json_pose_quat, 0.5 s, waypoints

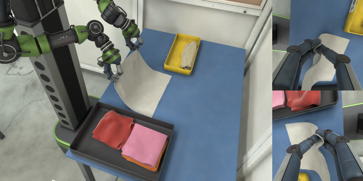R 320 -99 156, 16 -20 -97, -98 6 -18, 0, tips 0 -3 146, 12 4 146, -12 5 148. L 320 156 155, 15 20 -97, 97 13 18, 0, tips 0 5 145, 12 -2 146, -12 -4 148. Base. Camera 689 -718 892, -25 60 -75, 92 39 0
{"right": {"position": [0.320, -0.099, 0.156], "rotation": [0.008, 0.673, -0.728, 0.131], "gripper": 0.000, "thumb": [0.000, -0.003, 0.146], "index": [0.012, 0.004, 0.146], "middle": [-0.012, 0.005, 0.148]}, "left": {"position": [0.320, 0.156, 0.155], "rotation": [0.007, -0.647, -0.752, -0.126], "gripper": 0.000, "thumb": [0.000, 0.005, 0.145], "index": [0.012, -0.002, 0.146], "middle": [-0.012, -0.004, 0.148]}, "base": [0.000, 0.000, 0.000]}

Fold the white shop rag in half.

{"right": {"position": [0.319, -0.100, 0.153], "rotation": [0.013, 0.674, -0.728, 0.125], "thumb": [0.000, 0.021, 0.131], "index": [0.012, -0.013, 0.138], "middle": [-0.012, -0.016, 0.137]}, "left": {"position": [0.319, 0.155, 0.152], "rotation": [0.011, -0.650, -0.751, -0.120], "thumb": [0.000, -0.018, 0.132], "index": [0.012, 0.015, 0.137], "middle": [-0.012, 0.016, 0.137]}}
